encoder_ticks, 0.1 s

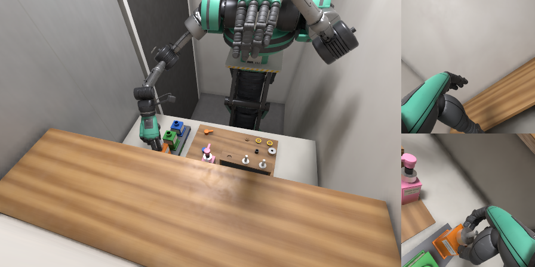R joints 35 45 -24 85 56 -67 -8, 569 -319 166, -2 -1 -100, 93 36 -2, 39, tips 15 20 124, 24 74 125, 7 74 125, -9 40 60, -21 40 54. L joints 96 8 -48 83 25 -96 46, 582 2 624, 50 0 -87, -87 0 -50, 96, tips 15 12 123, 21 -106 124, 4 -106 125, -13 -107 122, -28 -104 102. Torso joints 354. Base. Camera 980 46 855, -57 -23 -78, -28 96 -8
2444,2560,1780,3018,2681,1289,1954,39,15,20,124,24,74,125,7,74,125,-9,40,60,-21,40,54,3140,2144,1504,2997,2338,951,2569,96,15,12,123,21,-106,124,4,-106,125,-13,-107,122,-28,-104,102,354,0,0,2048

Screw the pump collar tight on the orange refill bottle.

2542,2525,1761,2841,2899,1201,1509,30,15,24,124,24,70,125,7,69,125,-10,40,66,-21,39,59,3140,2145,1504,2996,2338,951,2568,96,15,12,123,21,-106,124,4,-106,125,-13,-107,122,-28,-104,102,354,0,0,2048
